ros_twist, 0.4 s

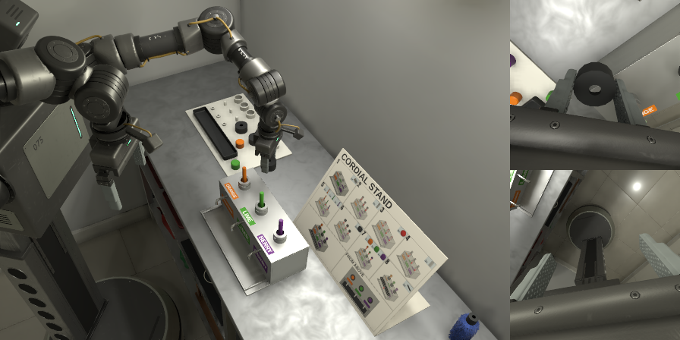R 380 -140 511, 0 0 -100, 0 -100 0, 110. L 581 301 170, 0 0 -100, -18 -98 0, 48. Base. Camera 752 -681 1171, -15 68 -72, 98 21 0

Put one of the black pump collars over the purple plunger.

right_twist: {linear: {x: 0.000, y: 0.000, z: 0.000}, angular: {x: 0.00, y: 0.00, z: 0.00}}
right_gripper: {position: 0.110}
left_twist: {linear: {x: 0.093, y: -0.203, z: 0.076}, angular: {x: 0.01, y: -0.02, z: 0.06}}
left_gripper: {position: 0.035}
cmd_vel: {linear: {x: 0.000, y: 0.000}, angular: {z: 0.000}}
